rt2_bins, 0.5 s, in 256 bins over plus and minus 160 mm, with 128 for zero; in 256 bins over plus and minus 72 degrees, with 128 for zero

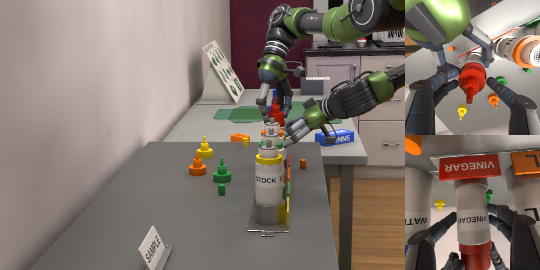R 434 -213 96, 85 2 -53, -2 100 0, 49, tips 0 -34 145, 12 32 146, -12 33 146. L 442 -213 162, -2 -4 -100, 52 85 -5, 50, tips 0 34 145, 12 -33 147, -12 -33 146. Base. Camera 394 1327 483, 15 -96 -23, -99 -14 -3

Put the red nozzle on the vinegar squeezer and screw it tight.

0 128 128 128 128 128 127 184 128 128 128 128 128 128 128 128 128 128 129 128 128 129 136 174 128 126 128 128 130 128 128 130 128 128 128 128
